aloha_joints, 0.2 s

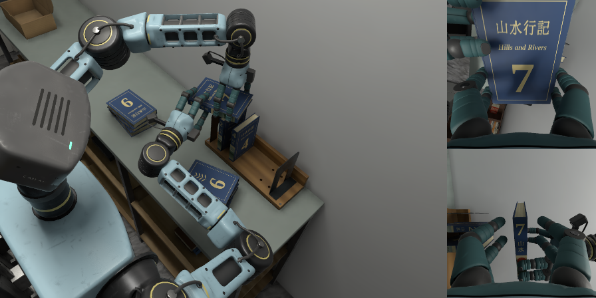R joints 56 5 -80 112 153 80 -108, 488 137 1088, 94 34 0, 0 0 100, 49, tips 18 -33 131, 19 33 131, -19 33 131, -19 -33 131. L joints 115 13 -104 59 -65 96 64, 555 80 1095, -1 0 -100, 94 34 -1, 100, tips 19 58 132, 19 -58 133, -19 -58 132, -19 58 133. Torso joints 675. Base. Camera 34 -370 1748, 47 41 -78, 72 -69 7
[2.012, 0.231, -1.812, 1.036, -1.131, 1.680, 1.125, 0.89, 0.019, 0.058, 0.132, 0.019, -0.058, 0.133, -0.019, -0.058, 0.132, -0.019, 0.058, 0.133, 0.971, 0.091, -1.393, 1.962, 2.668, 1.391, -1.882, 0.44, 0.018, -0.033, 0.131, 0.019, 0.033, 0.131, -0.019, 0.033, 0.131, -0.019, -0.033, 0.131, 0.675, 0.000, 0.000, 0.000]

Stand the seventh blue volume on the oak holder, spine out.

[2.012, 0.230, -1.812, 1.034, -1.132, 1.683, 1.123, 0.76, 0.019, 0.023, 0.134, 0.019, -0.004, 0.130, -0.019, -0.004, 0.129, -0.019, 0.003, 0.129, 0.970, 0.091, -1.394, 1.969, 2.666, 1.396, -1.884, 0.45, 0.018, -0.034, 0.131, 0.019, 0.033, 0.131, -0.019, 0.033, 0.131, -0.019, -0.034, 0.131, 0.675, 0.000, 0.000, 0.000]
